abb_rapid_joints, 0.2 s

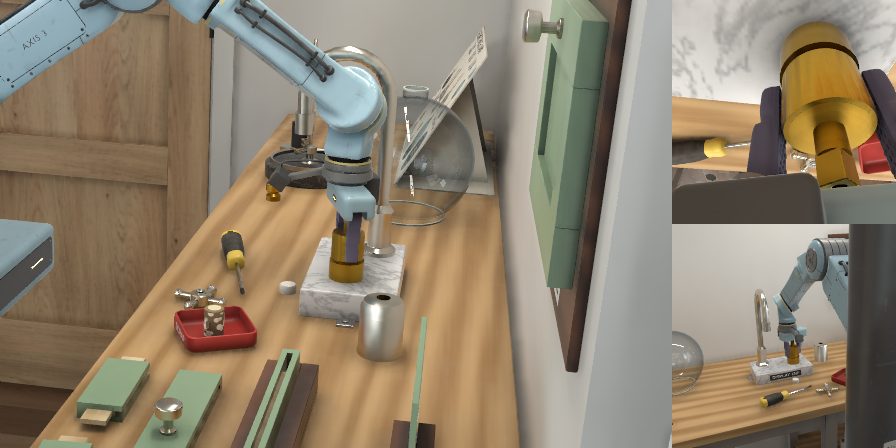R joints -2 46 3 79 -20 64 -32, 664 39 926, 0 0 -100, 34 -94 0, 44. Torso joints 509. Base. Camera 791 -1356 1415, -9 94 -32, 99 12 6
MoveAbsJ [-1.7,46.2,3.3,79.3,-20.0,63.9,-31.9], vmax, fine, tool0;
g_MoveTo 43.9;
Set_torso [509.3];
Set_base [0.0,0.0,0.0];

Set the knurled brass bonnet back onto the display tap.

MoveAbsJ [-5.8,48.1,-3.9,75.7,-14.6,66.5,-9.6], vmax, fine, tool0;
g_MoveTo 34.4;
Set_base [-0.1,0.0,0.0];
